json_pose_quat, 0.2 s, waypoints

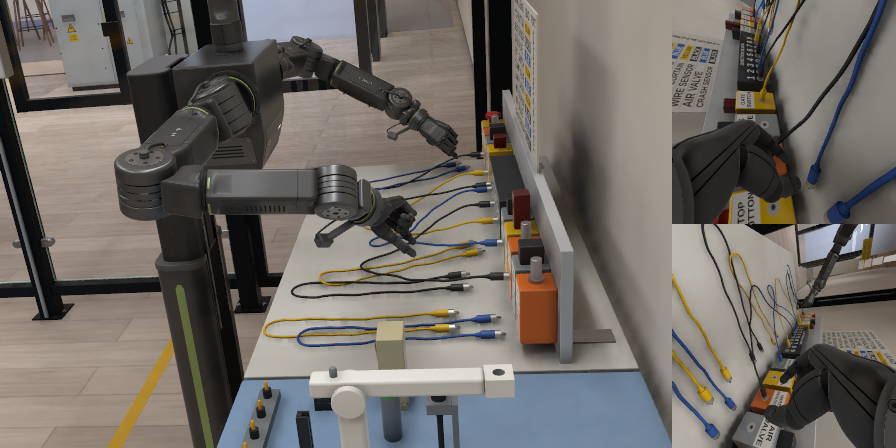R 419 -402 171, 64 2 -76, 0 100 3, 20, tips 13 17 105, 13 62 106, 5 37 62, -8 34 55, -18 32 50. L 509 451 55, 58 27 -77, -45 89 -3, 11, tips 13 -23 104, 13 -56 105, 5 -36 62, -8 -34 55, -18 -33 50. Base. Camera 476 -1630 721, -13 92 -38, 99 10 -10
{"right": {"position": [0.419, -0.402, 0.171], "rotation": [0.343, 0.007, 0.939, 0.014], "gripper": 0.020, "thumb": [0.013, 0.017, 0.105], "index": [0.013, 0.062, 0.106], "middle": [0.005, 0.037, 0.062], "ring": [-0.008, 0.034, 0.055], "little": [-0.018, 0.032, 0.050]}, "left": {"position": [0.509, 0.451, 0.055], "rotation": [0.335, -0.222, 0.913, 0.064], "gripper": 0.011, "thumb": [0.013, -0.023, 0.104], "index": [0.013, -0.056, 0.105], "middle": [0.005, -0.036, 0.062], "ring": [-0.008, -0.034, 0.055], "little": [-0.018, -0.033, 0.050]}, "base": [0.000, 0.000, 0.000]}

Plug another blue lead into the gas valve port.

{"right": {"rotation": [0.341, 0.005, 0.940, 0.016], "thumb": [0.012, 0.016, 0.104]}, "left": {"position": [0.510, 0.450, 0.046], "rotation": [0.337, -0.220, 0.913, 0.064], "thumb": [0.013, -0.022, 0.104], "middle": [0.006, -0.036, 0.061], "little": [-0.017, -0.033, 0.049]}, "base": [0.000, 0.001, 0.000]}
